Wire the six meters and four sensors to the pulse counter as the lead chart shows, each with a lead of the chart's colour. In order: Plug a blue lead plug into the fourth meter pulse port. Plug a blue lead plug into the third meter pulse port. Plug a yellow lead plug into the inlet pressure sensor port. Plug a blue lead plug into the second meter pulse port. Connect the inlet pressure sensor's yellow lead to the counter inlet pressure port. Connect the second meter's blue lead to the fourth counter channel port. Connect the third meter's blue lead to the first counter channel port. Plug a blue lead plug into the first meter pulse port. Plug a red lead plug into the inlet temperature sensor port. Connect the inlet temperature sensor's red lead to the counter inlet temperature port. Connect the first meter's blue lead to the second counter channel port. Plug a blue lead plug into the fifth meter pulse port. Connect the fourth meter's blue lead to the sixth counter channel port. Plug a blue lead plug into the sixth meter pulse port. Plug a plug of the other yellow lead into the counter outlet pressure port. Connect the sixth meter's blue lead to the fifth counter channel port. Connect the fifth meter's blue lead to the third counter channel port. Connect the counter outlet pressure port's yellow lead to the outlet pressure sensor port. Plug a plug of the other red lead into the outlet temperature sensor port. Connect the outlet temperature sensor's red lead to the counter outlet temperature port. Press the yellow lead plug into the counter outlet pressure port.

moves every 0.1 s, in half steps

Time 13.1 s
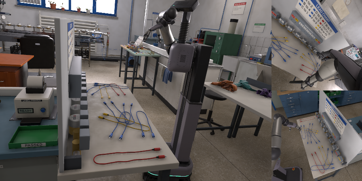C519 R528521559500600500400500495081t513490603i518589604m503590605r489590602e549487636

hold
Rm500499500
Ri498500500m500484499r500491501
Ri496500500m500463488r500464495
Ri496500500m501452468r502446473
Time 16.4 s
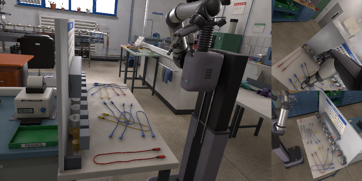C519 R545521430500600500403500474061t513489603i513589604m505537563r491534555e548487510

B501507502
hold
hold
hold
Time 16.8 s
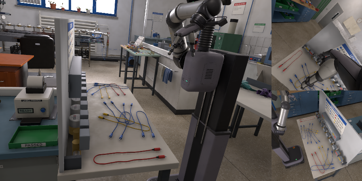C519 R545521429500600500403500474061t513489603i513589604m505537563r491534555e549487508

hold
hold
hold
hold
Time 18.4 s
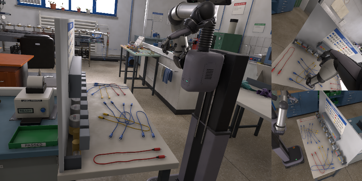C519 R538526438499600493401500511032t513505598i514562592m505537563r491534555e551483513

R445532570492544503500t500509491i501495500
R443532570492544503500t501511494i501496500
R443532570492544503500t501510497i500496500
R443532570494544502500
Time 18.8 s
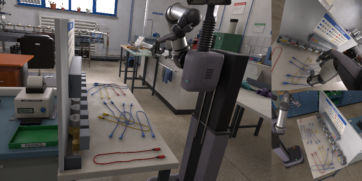C519 R527532451495599488407500537018t514516591i514557591m505537563r491534555e548481522

R445532570494544502500t500502499
R445532570494544504500
R445532570494544504500t500503500
R445532570494544506500
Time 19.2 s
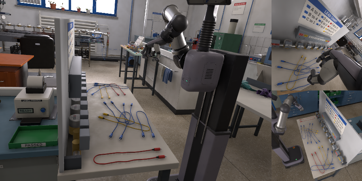C519 R518537462490599486419500558016t514518590i514557591m505537562r491534555e545481528

R445534570494544506500t500501500i500499500
R445534570494544506500t501505498i501494498m500500498r500500499
R445534568494544506500t500500499i500499500m500500499r501500500
R445532568496546506500t501505499i501496499m500500499r500500499e489504521
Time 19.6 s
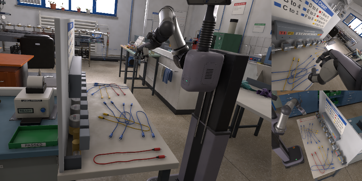C519 R507544476482597486440500580011t514522589i515554591m505537561r492534555e542481534

R445532568496546506500t500500501i499503501m500500501r500500501e489504517
R447532568497544508500
R447532568497544508500
R447532568499544508500
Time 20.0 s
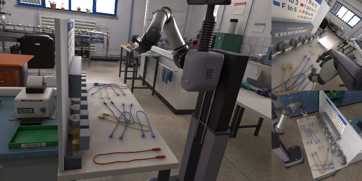C519 R496550489474596490465500594012t514522590i514556591m505537562r492534556e539482537

R445532568499544508500
R445534568499544508500
R445534568499544508500
R445532568501544510500
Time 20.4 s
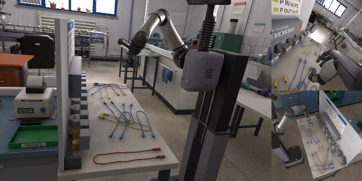C519 R486556501468595497492500600012t514522590i514557591m505537562r492534556e535485539

R444532566501544510500e482516495
R444532566501544510500e479518493
R446532566503544508500
R448532566503544508500
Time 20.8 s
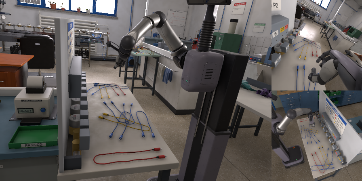C519 R476562514464593507520500598012t514522590i514557591m505537562r492534556e531489539

R452544560503544508500
R455558551503544510500
R467576538505542510500
R476592526505542508500
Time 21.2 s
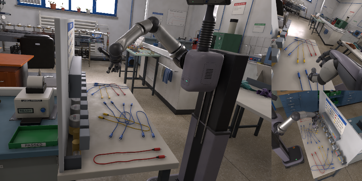C519 R468573523463591519545500589012t514522590i514557591m505537562r492534556e523497537

R487600515505544508500
R494602506505544508500
R498600500507544508500
R502600496507542508500
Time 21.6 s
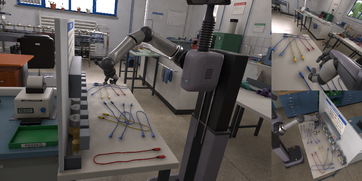C519 R466592525466588532568499573012t514522590i514557591m505537562r492534556e515511531

R502600496506544506500
R502598496506544506500
R500594496506540506500
R502588498504536506500
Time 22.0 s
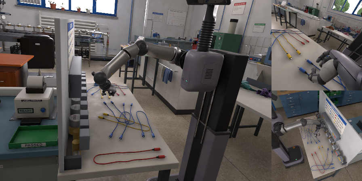C519 R466609525473586544585499553012t514522590i514557591m505537562r492534556e510530525

R502568498502526504500
R502544500502514502500
R502520498
hold
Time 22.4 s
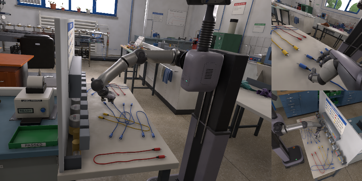C519 R466617525477585548589499545012t514522590i514557591m505537562r492534556e510542523

R502500498
hold
hold
R502498500
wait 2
R504496500
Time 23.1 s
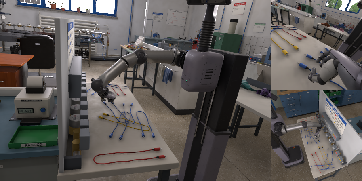C519 R466617525477585547589499545012t514522590i514557591m505537562r492534556e510542523

hold
hold
hold
R499506510500496500500
R494516523500490500500
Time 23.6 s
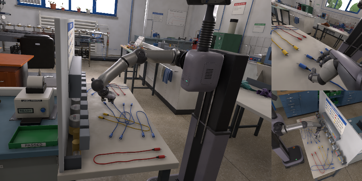C519 R467617525476585547589500545012t514522590i514557591m505537562r492534556e510542523

R488526533500486500500
R486532535500486502500
R488532531
R491528521
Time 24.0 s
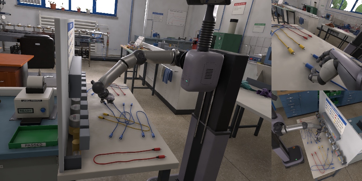C519 R464623531472585545585500552012t514522590i514557591m505537562r492534556e509544525

R495516510500498500500
R498506504
hold
hold
hold
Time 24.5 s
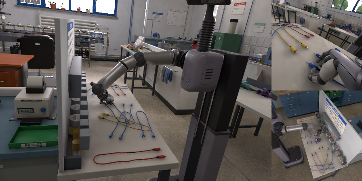C519 R463625533472585545585500553012t514522590i514557591m505537562r492534556e509547526

R502502500
R502508500
R502512498
R502512498
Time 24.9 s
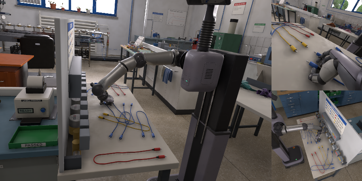C519 R463627533472585545585500553012t514522590i514557591m505537562r492534556e509548525

R502512498
R502498500
hold
hold
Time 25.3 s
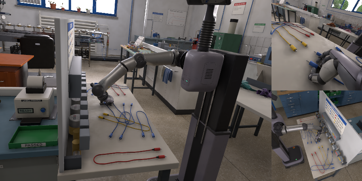C519 R463627533472585545585500553012t515522590i514556591m505537562r492534556e509549525

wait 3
Rt500502500i500498500
Rt500505500i500495500
hold
Ri500495500
Ri501495500
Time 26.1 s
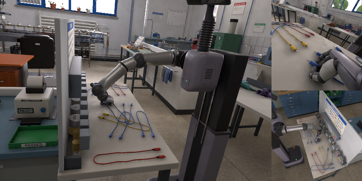C519 R463627533472585545585500553006t515526590i515553592m505537562r492534556e509549525

Ri501495500
Rt500498500i501495500
Rt501503498i501495497r500500499
R502494498t501510495i502490494m500500497r500500497
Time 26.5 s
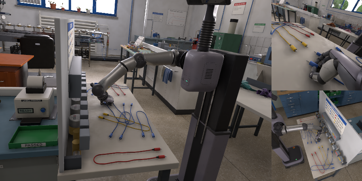C519 R463627533472585545585500553004t515526590i516548592m505537562r492534556e509549525

R502486498t502516492i503487491
R502474500i502487492
R504464500t502513494i501488493m500500497r500500498
R504454500t501507497i501493496r500500498
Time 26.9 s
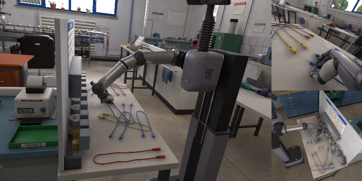C519 R463624533472585545585500553001t514528589i516547591m505537559r492534553e509545526

R502448500i501493497m500500497r500500498
R502452500t501507497m500500497r500500498
R502464500r500500498
R502478500
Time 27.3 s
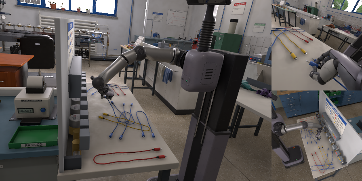C519 R463616533472585545585500553002t514528590i515547592m505537556r492534550e509538528

Rm500500498r500501498
hold
hold
R504492500t501508497i502492495m500501499r500501499
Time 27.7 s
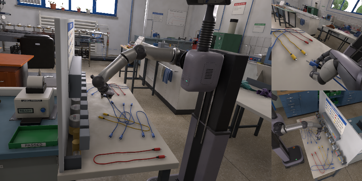C519 R463614533472585545585500553002t514528590i515547592m505537553r492535548e509537528

R508482499500498500500t501510496i502491494r500501499
R518460503498492500500t501511496i502489494
R526438506498484500500r500501499
R533420510500472500500t502511495
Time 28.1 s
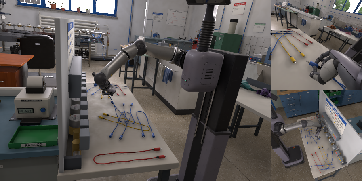C519 R465609533470585543582500557002t514528590i516547592m505538553r492536547e509528531

R537412509500464500500t502513493i502487492
R535414508500458498500t503515491i503486490
R528422504500456498500t503517490i503484488
R514444497500456498500t504519489i504482487e535430516
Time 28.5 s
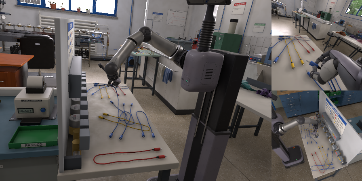C519 R470594535461585534566500575002t514528590i515547592m505538553r492536547e515509537

R501468490500456498500t504521487i505481485
R491486485500456498500t504522486i505480484
R485498483500454500500t503518489i504483487
R479508481500454500500t502514493i503487491m500501499r500501499
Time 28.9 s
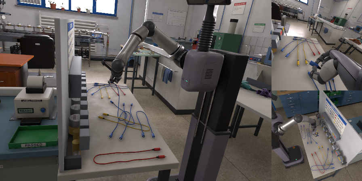C519 R469590533454586523546500589001t515529590i515547592m505538553r492536547e519503538

R473516482500454500500t501510495i502490494
R459532481500456500500
R446548480500456500500r500499500
R438560480500456498500t501512494i501488492m500499501
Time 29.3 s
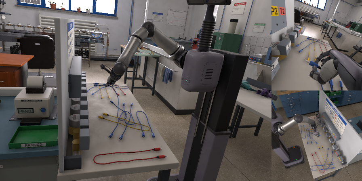C519 R462596529450586508516500599002t514528590i517547592m505539552r492537546e517505537

R436564480500454498500t502514493i501486491
R439564482500456500500t503516491i502485489
R445558486498462500500t504518489i503483487
R459542489498474502500t504520487i504481485
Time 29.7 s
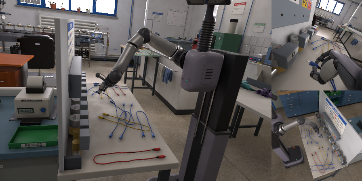C519 R450607525450587494489500599002t514528590i516547592m505538553r492536546e513514535

R475524494t504522486i505480484
R490510497500494502500
R496502498500498500500t503518490i504483488
R500500498t502514493i503487491m500501499r500501500
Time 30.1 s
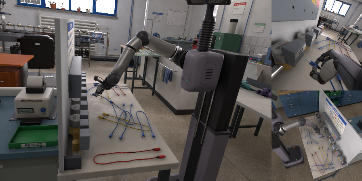C519 R447611524450586491483500599001t515529590i515547592m505538553r492536546e512517535

Rt501510495i502490494
hold
hold
R492500497502498494500
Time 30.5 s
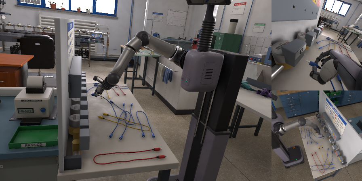C519 R447611524451586491483501599002t514528590i517547592m505539552r492537546e512518535

R482500495503496490500
R475500494503496490500
R477500492
R479500491
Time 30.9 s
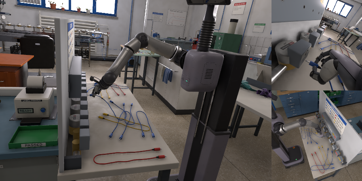C519 R443611524455589491481500598002t514528590i517547592m505539552r492537546e511520535

R483498493
R488496495
Rt505513494i501487492m500499501r500499501
Rt505515492i501485490
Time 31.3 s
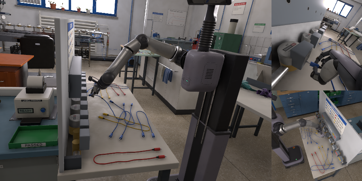C519 R441611523456589491481500598002t512528590i517547592m505538552r492537546e510522535

Rt506517490i502484488
Rt507519488i504482487
R494498496t507522486i504480484
R500498498
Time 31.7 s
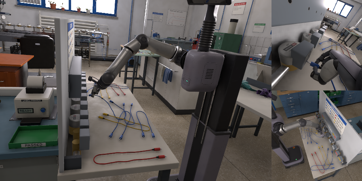C519 R441611523456589491481500598001t512529590i516547591m505538553r492536547e510522534

R508498501i505480485
R512498503
R514498503
R514498501t504518489i504484488r500500499
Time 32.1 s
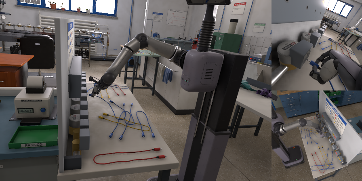C519 R443611523456589491481500598001t515529590i515547592m505538553r492536547e510521535

Rt503514493i503487492m500501499r500501499
Rt502510495i502490494
hold
R502498500
